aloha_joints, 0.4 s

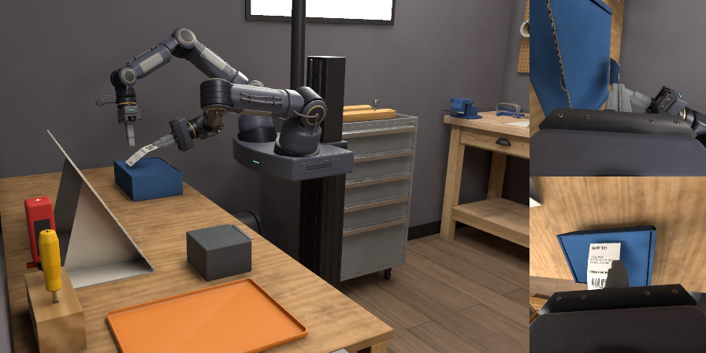R joints 3 49 17 73 -21 62 20, 579 -114 154, 0 24 -97, -1 -97 -24, 0. L joints -2 82 49 114 25 -101 28, 503 -67 148, 95 -1 -31, 31 -1 95, 0. Torso joints 585. Base. Camera 1006 1570 494, -48 -84 -26, -87 49 1
[-0.043, 1.423, 0.856, 1.984, 0.435, -1.766, 0.491, 0.00, 0.050, 0.849, 0.299, 1.273, -0.375, 1.083, 0.348, 0.00, 0.585, 0.000, 0.000, 0.000]

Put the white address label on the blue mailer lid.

[-0.060, 1.433, 0.857, 1.965, 0.436, -1.763, 0.490, 0.01, 0.050, 0.849, 0.300, 1.272, -0.375, 1.083, 0.347, 0.01, 0.585, 0.000, 0.000, 0.000]
